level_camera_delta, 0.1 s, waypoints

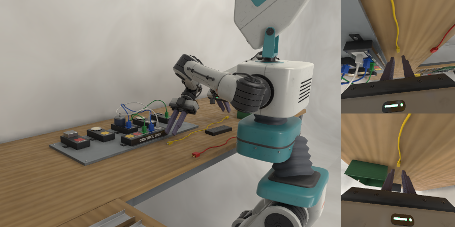R 341 417 1735, 43 71 56, -80 0 60, 26. L 12 417 1285, -41 71 -58, 82 0 -57, 26. Base. Camera 474, 1 25 97, 100 -3 0

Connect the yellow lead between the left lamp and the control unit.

R502522501 L502523499501499500500 B500500500
